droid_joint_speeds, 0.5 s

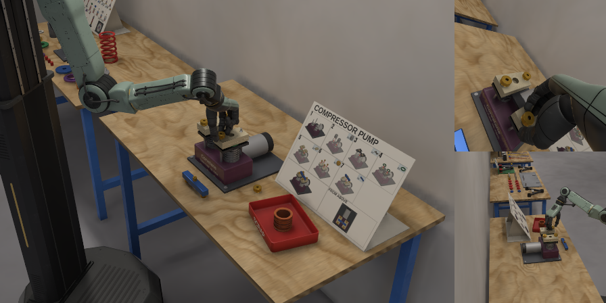R joints -3 8 100 36 -97 -69, 516 147 189, 1 -1 -100, 17 99 0, 34, tips 20 29 149, 31 83 150, 8 83 150, -13 49 80. Torso joints 829. Base. Camera 1029 -1315 1103, -27 80 -54, 95 31 -1

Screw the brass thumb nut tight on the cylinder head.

[-0.03, 0.23, -0.32, 0.08, -0.37, -0.63, 0.85, 0.001, 0.019, 0.000, 0.000, -0.015, 0.000, 0.000, -0.010, -0.001, 0.000, 0.000, 0.000, 0.000, 0.000, 0.000, 0.000]
